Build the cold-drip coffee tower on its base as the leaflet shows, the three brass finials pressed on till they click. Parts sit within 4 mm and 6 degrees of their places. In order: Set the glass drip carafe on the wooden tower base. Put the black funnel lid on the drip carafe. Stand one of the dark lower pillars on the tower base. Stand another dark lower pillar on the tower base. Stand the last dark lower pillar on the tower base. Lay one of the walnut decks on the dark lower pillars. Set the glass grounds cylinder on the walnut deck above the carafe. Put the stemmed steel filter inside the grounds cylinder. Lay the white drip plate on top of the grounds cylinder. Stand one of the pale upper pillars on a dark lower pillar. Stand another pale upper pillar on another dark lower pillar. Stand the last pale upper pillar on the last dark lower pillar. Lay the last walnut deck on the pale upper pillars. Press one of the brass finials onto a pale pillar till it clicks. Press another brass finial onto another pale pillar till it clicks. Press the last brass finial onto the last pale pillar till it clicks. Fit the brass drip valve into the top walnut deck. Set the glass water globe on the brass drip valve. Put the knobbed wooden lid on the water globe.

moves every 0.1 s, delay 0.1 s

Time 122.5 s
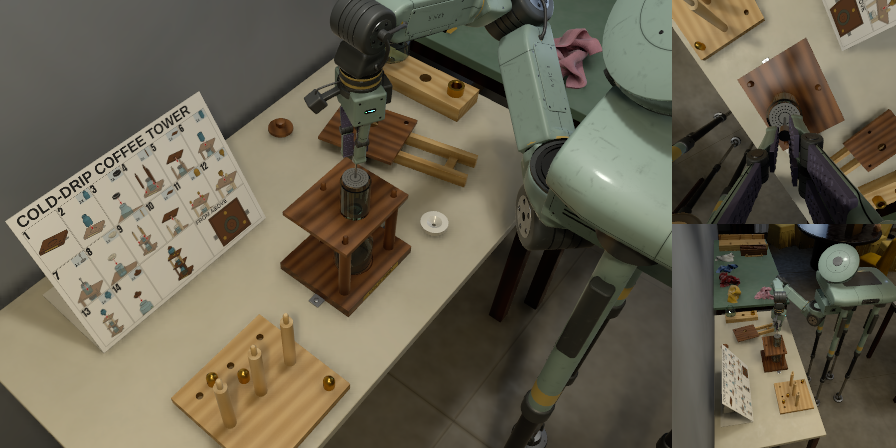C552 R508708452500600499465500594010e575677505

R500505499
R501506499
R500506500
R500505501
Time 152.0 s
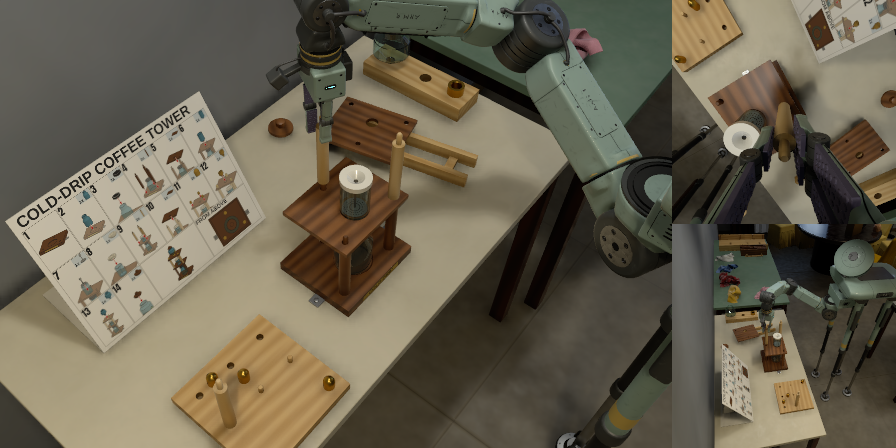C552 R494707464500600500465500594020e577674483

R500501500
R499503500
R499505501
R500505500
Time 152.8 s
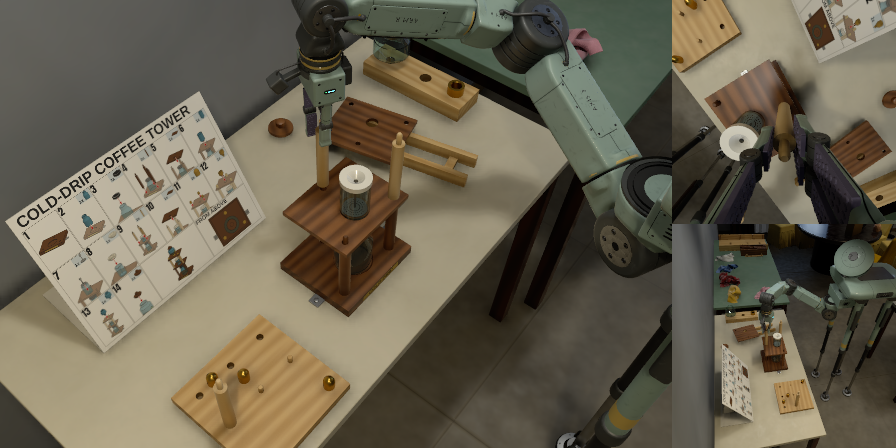C552 R493709464500600500465500594020e577675484

R500505500
R500505500
R500505500
R500505500500500500514
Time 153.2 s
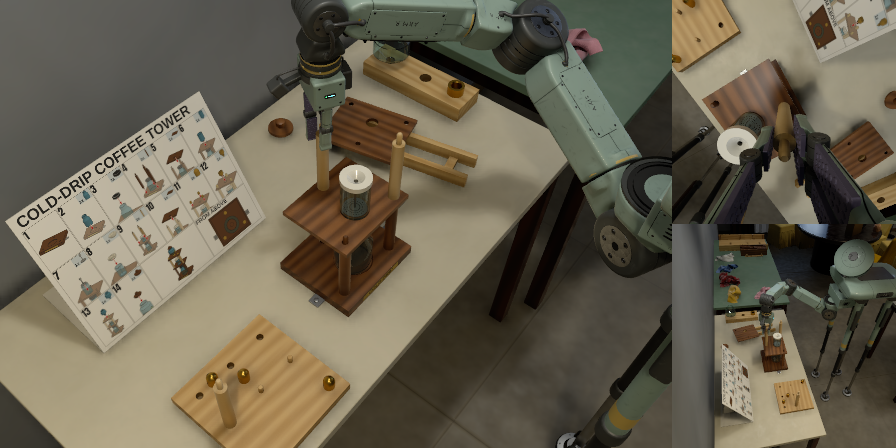C552 R494711464500600500465500594020e577676485

hold
hold
hold
hold
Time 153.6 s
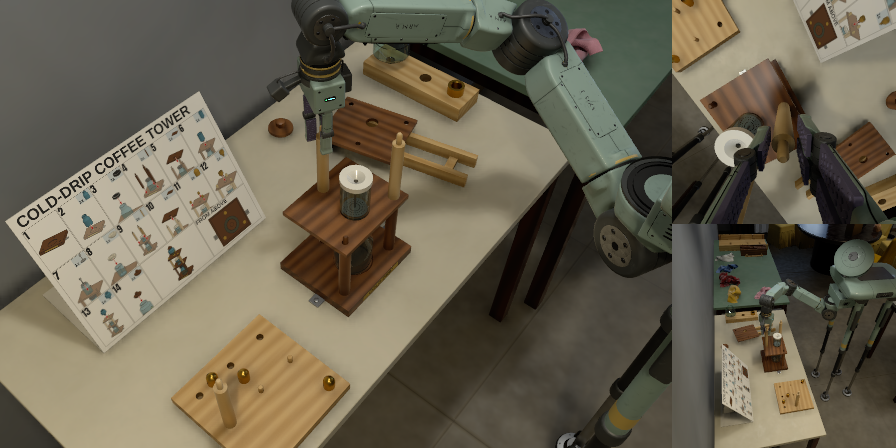C552 R494713464500600500465500594032e578677485

hold
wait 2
R500489500
R500478500
R500468499
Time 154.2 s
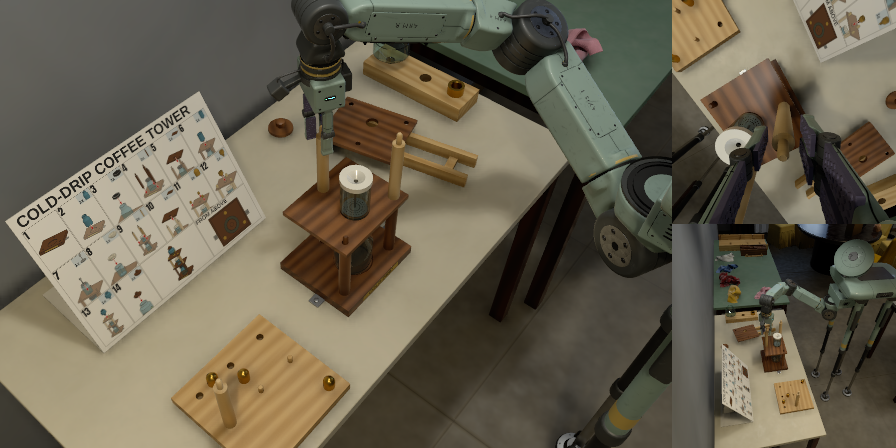C552 R494711464500600500465500594034e577676485

R500463498
R497467490
R493473479
R488485464
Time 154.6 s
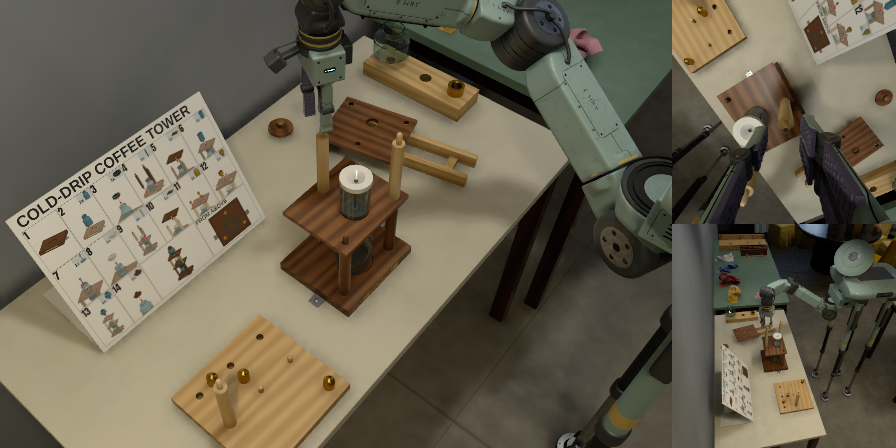C552 R493697462500600500465500594034e575670479

R484495451500500500503
R481504444
R480510443500500500505
R479516443
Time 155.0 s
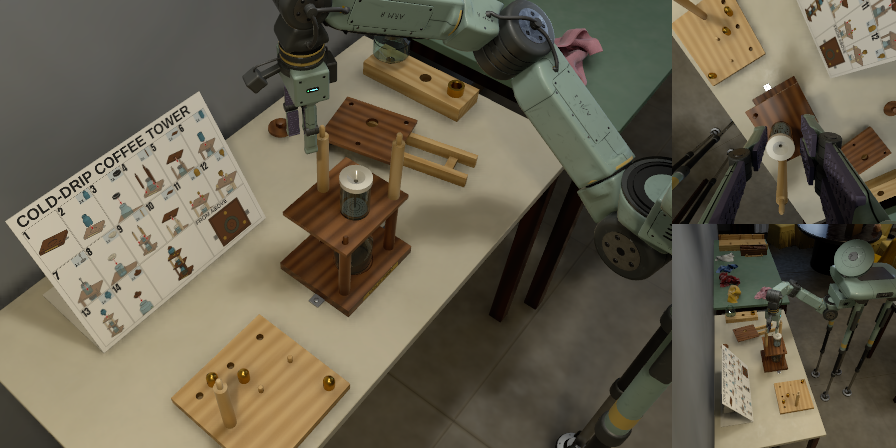C552 R487693443500600500465500594037e565668469

R479520444
R479523445
R479524448500500501503
R479527449
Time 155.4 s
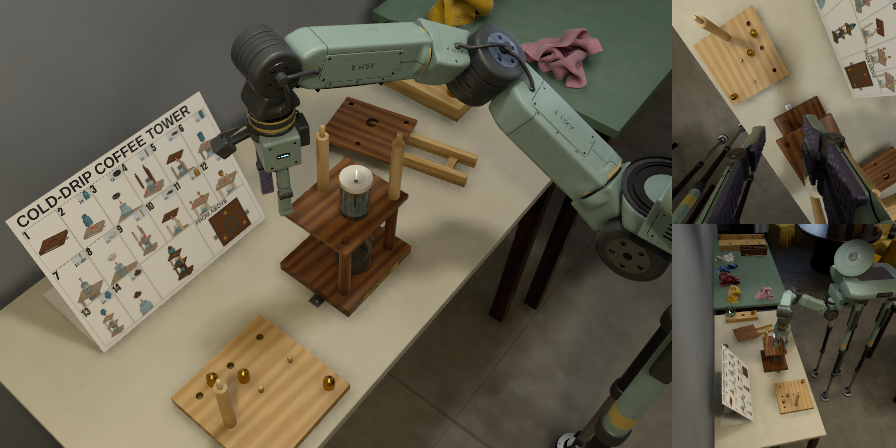C552 R477701419501600500465500594039e553671457

R479529449
R479531450
R479533451
R480535453
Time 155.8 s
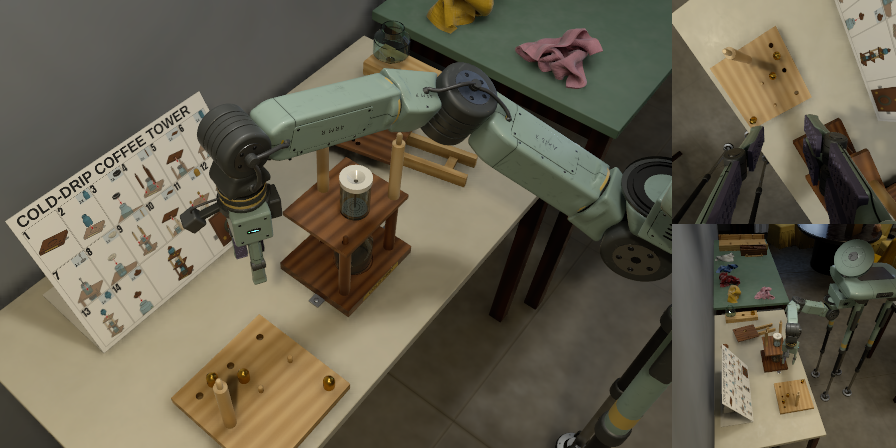C552 R468714397501600500465500594042e542677442

R481536455499500501503
R481537457
R482535462
R486530469
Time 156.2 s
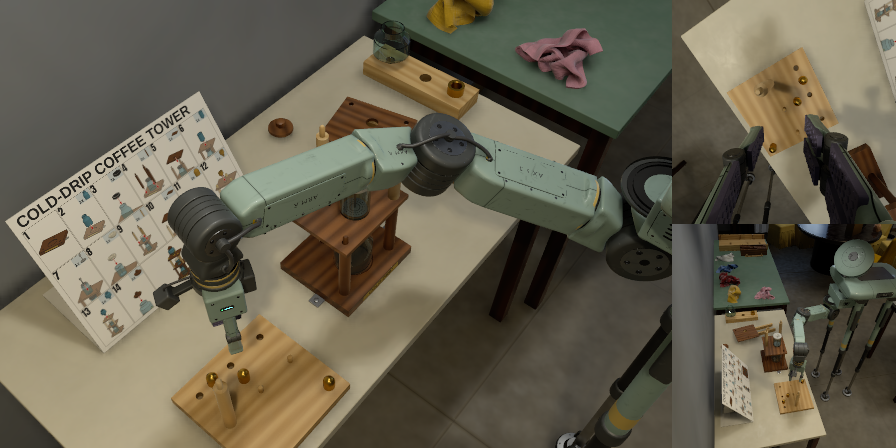C552 R460729377500600500465500594045e534686424

R490521479
R495511491
hold
R499500501500500500500
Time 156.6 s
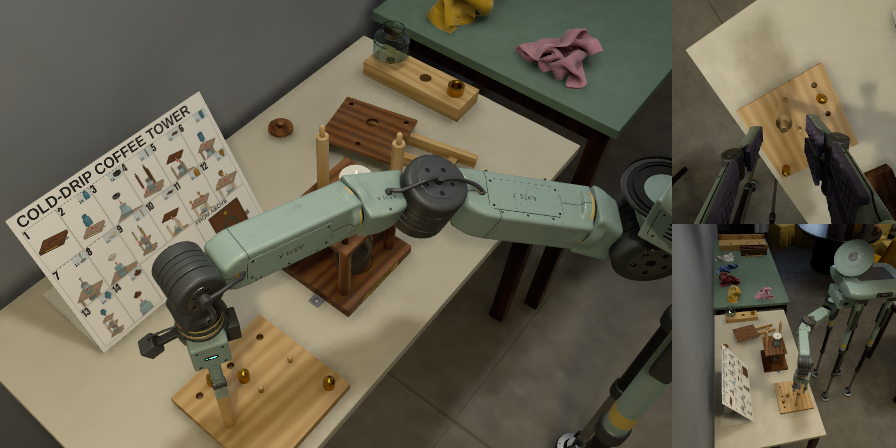C552 R455739367500600500465500594045e532692413

hold
hold
R501508499500500500496
R501516499500500500491
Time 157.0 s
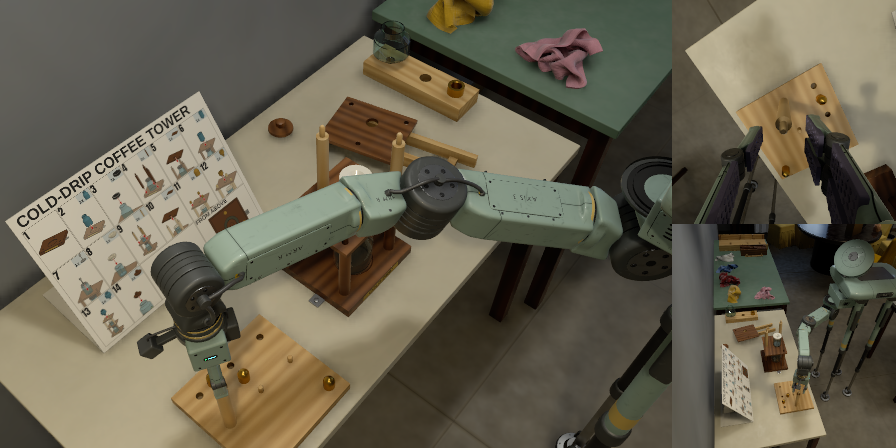C552 R455739367500600500465500594045e532692412

R500521500
R500521501500500500491
R500520501
R500517500
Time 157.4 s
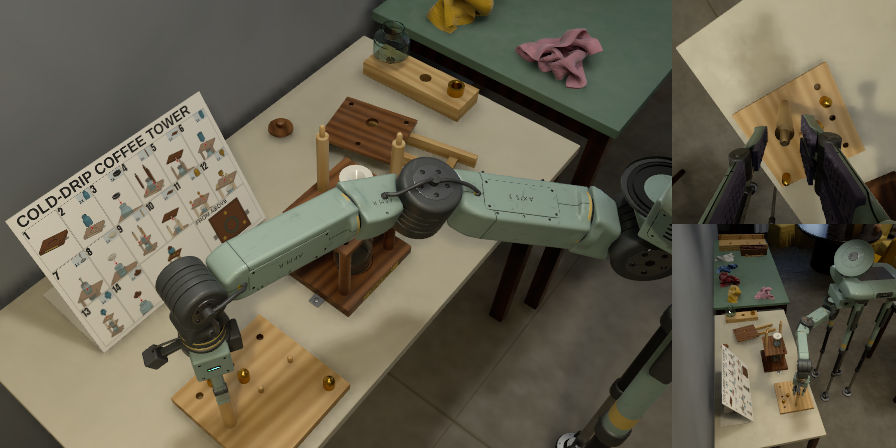C552 R455747367500600500465500594033e531696415

R500510500
hold
R500500500
R500500500500500500477
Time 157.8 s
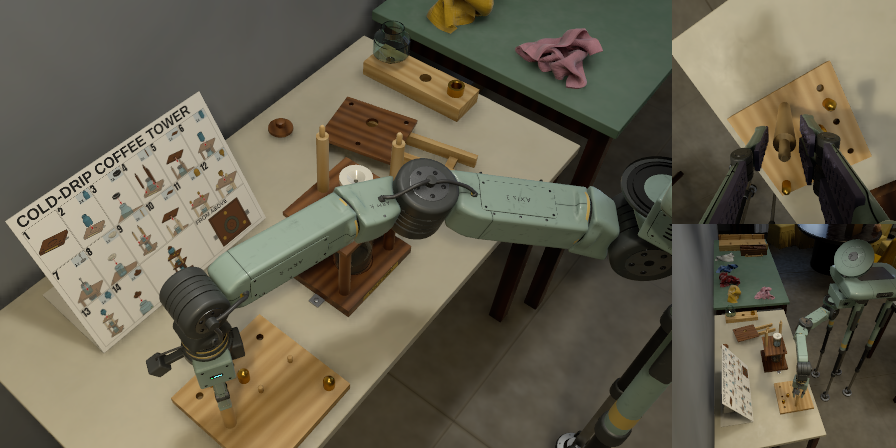C552 R455751367500600500465500594033e530698417

hold
hold
hold
hold
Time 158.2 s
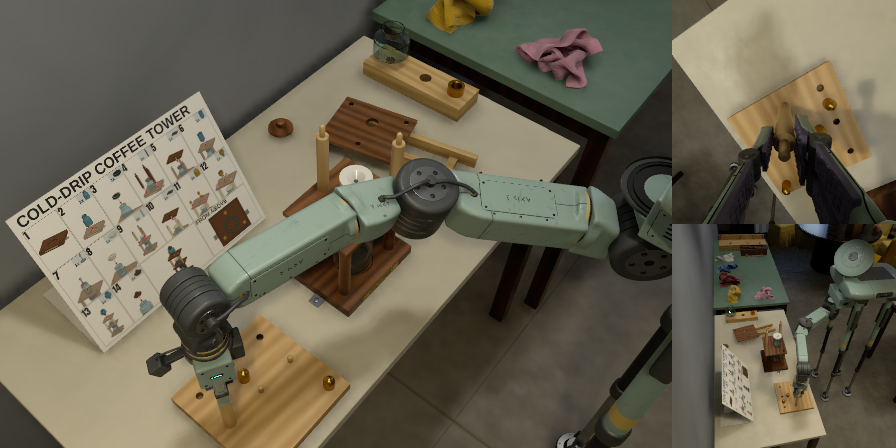C552 R455751367500600500465500594021e530698417

hold
hold
hold
R500491500
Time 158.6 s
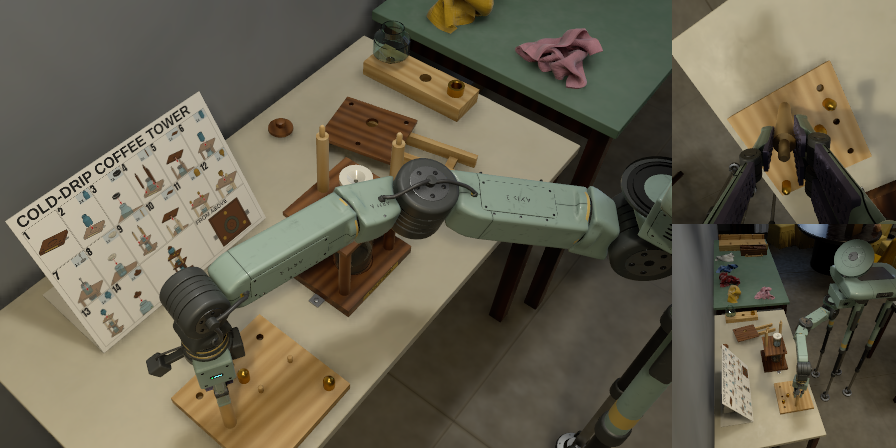C552 R455751367500600500465500594020e530698417

R500481500
R501472501
R502466503
R505458511
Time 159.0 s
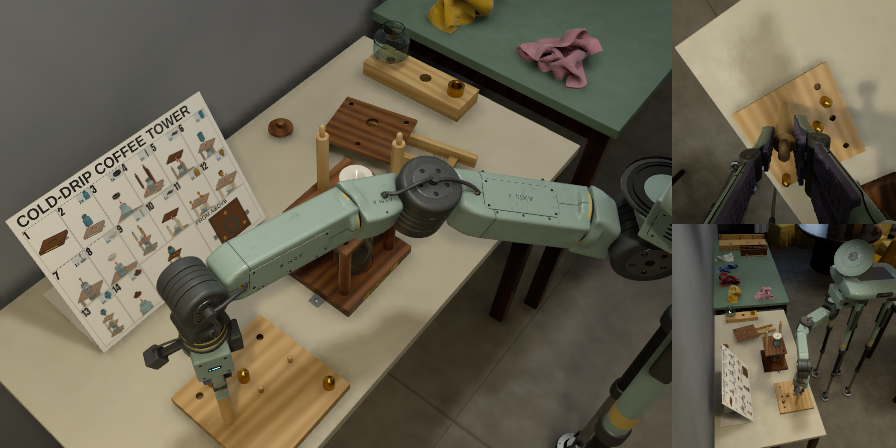C552 R455744367500600500465500594020e531695415

R509452521
R515456532
R520462539
R525468542
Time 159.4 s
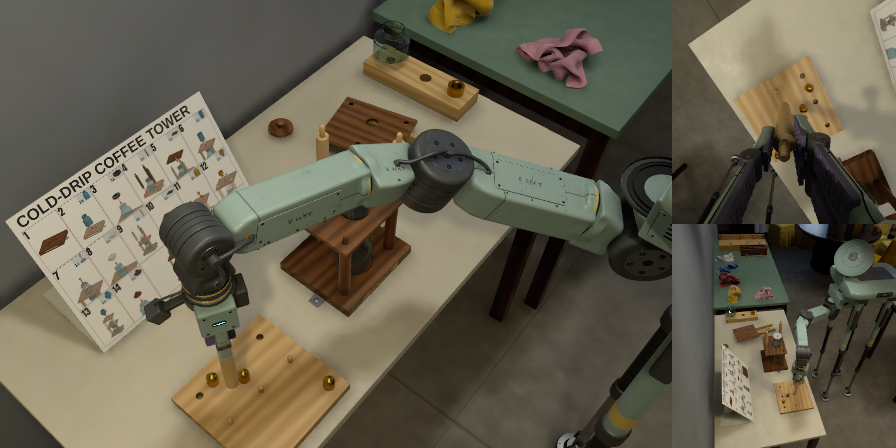C552 R459725376500600500465500594020e534685422

R529470543
R534472542
R536475541
R538480542
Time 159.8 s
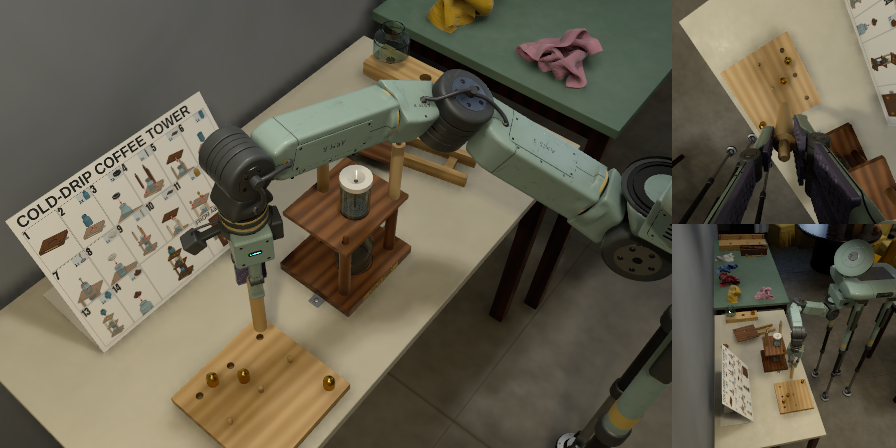C552 R472712393499600500465500594020e543676443

R538486543
R538492545
R537496547
R535500546
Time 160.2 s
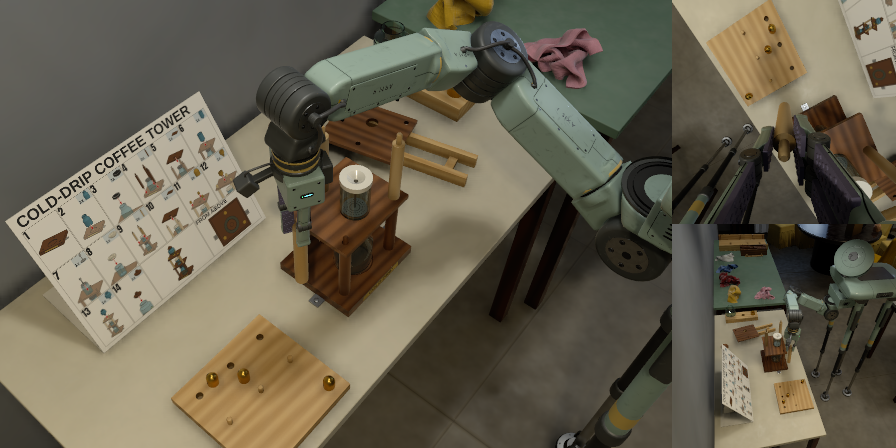C552 R488706412499600500465500594020e558670463

R531502543
R523503534
R517503525
R509502513
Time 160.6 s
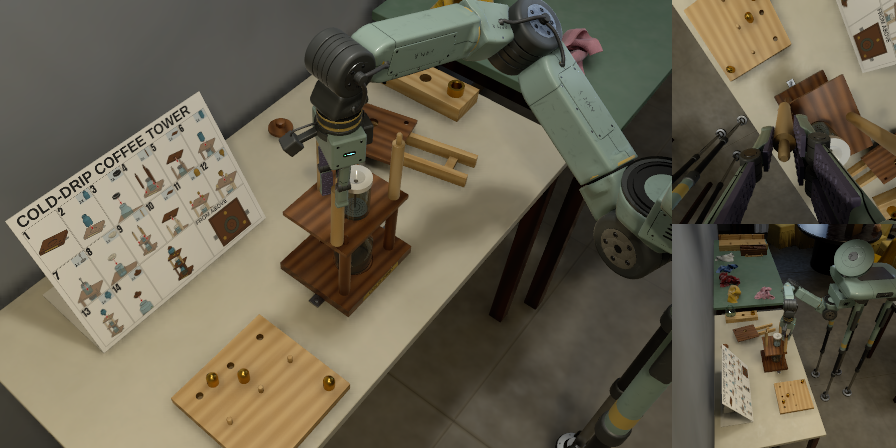C552 R501706429500600500465500594020e573671478

R503501504500500499500
hold
R499500500
hold
